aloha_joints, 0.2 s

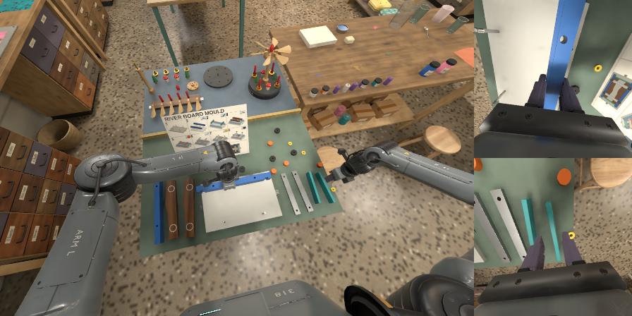R joints 58 81 -95 96 -54 -8 -82, 334 -522 937, 0 0 -100, 8 -100 0, 36. L joints 78 6 -108 88 -70 -11 81, 404 -11 969, 0 0 -100, 100 0 0, 28. Torso joints 597. Base. Head -12 67. Camera 217 -12 1706, 38 -8 -92, -20 -98 0
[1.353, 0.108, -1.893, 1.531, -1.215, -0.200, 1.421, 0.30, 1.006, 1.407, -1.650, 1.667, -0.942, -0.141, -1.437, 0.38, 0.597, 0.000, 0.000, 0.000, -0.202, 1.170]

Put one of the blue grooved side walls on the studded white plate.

[1.339, 0.102, -1.900, 1.510, -1.202, -0.207, 1.407, 0.00, 1.007, 1.407, -1.650, 1.665, -0.942, -0.140, -1.438, 0.38, 0.598, 0.000, 0.000, 0.000, -0.202, 1.170]
